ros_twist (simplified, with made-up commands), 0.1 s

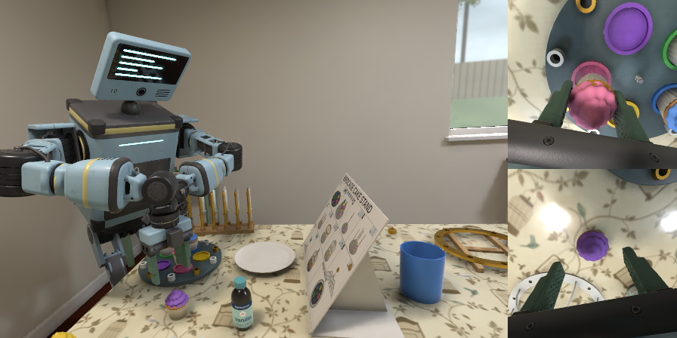R 581 -179 119, -1 0 -100, 0 100 0, 74. L 444 -66 66, 1 1 -100, -71 71 0, 49. Base. Camera 1138 -480 470, -66 73 -19, 75 66 -6

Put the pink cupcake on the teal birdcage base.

right_twist: {linear: {x: 0.000, y: 0.000, z: 0.000}, angular: {x: 0.00, y: 0.00, z: 0.00}}
right_gripper: {position: 0.074}
left_twist: {linear: {x: 0.000, y: 0.000, z: 0.000}, angular: {x: 0.00, y: 0.00, z: 0.00}}
left_gripper: {position: 0.048}
cmd_vel: {linear: {x: 0.000, y: 0.000}, angular: {z: 0.00}}
